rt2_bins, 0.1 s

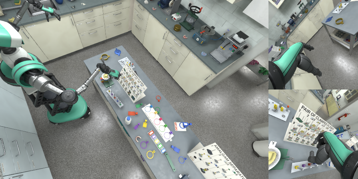R 526 -493 200, -6 -9 -99, 86 -52 0, 18, tips 17 24 107, 17 69 108, 7 44 74, -10 40 65, -22 39 59. L 467 400 325, 0 0 -100, -92 39 0, 94, tips 15 8 124, 23 -99 126, 7 -102 126, -10 -40 66, -22 -39 60. Base. Camera 136 -1000 1214, 39 26 -88, 71 -70 10

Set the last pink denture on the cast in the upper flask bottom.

0 129 119 123 124 129 141 207 128 128 128 128 128 128 128 128 128 128 128 129 128 128 128 128 128 128 128 128 128 6 128 128 128 128 128 128 128 128 128 128 128 128 128 128 128 128 128 128
